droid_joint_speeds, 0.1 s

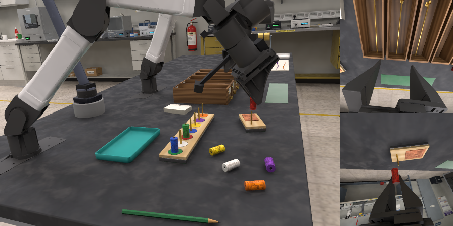R joints 30 44 57 42 89 0, 547 -12 83, 51 32 -80, -52 85 1, 15. L joints 1 26 76 80 90 0, 398 294 108, -2 0 -100, 2 100 0, 75. Camera 672 -710 287, -44 84 -31, 90 44 -7

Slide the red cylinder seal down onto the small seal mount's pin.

[0.01, 0.00, 0.02, -0.05, -0.02, 0.00, 0.94, 0.00, 0.00, 0.00, 0.00, 0.00, 0.00, 0.00]
